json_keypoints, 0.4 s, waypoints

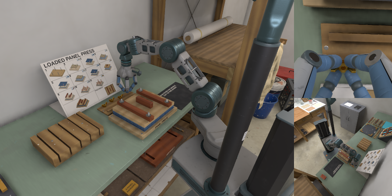R 673 108 45, 0 0 -100, 44 90 0, 14, tips 0 -16 158, 17 0 158, 0 18 158, -17 0 157. Base. Camera -270 623 666, 69 -49 -54, -56 -82 2
{"arm": {"points": [672.8, 108.0, 164.9, 665.1, 92.6, 44.9, 680.5, 123.5, 44.9], "thumb": [0.0, -15.9, 157.5], "index": [16.7, 0.0, 157.5], "middle": [0.0, 17.5, 157.8], "ring": [-17.0, 0.0, 156.9]}, "base": [0.0, 0.0, 0.000]}

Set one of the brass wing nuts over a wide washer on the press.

{"arm": {"points": [610.3, 96.0, 239.7, 605.4, 87.3, 119.7, 614.8, 105.7, 119.7], "thumb": [0.0, -10.3, 155.1], "index": [8.3, 0.0, 154.2], "middle": [0.0, 8.6, 154.0], "ring": [-10.7, 0.0, 153.8]}, "base": [0.1, 0.0, 0.000]}
